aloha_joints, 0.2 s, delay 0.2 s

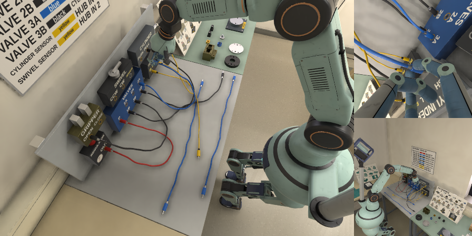R joints 13 23 82 8 47 -17, 596 -120 204, 32 -1 -95, 95 0 32, 18, tips 0 28 101, 11 2 143, -11 0 143. Torso joints 216. Base. Camera 312 435 787, 17 -49 -86, -94 -34 1
[0.227, 0.400, 1.432, 0.138, 0.824, -0.296, 0.12, 0.000, 0.028, 0.101, 0.011, 0.002, 0.143, -0.011, 0.000, 0.143, 0.216, 0.000, 0.000, 0.000]

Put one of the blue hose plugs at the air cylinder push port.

[0.218, 0.459, 1.335, 0.131, 0.853, -0.281, 0.10, 0.000, 0.028, 0.101, -0.009, 0.001, 0.132, 0.009, -0.001, 0.131, 0.216, 0.000, 0.000, 0.000]
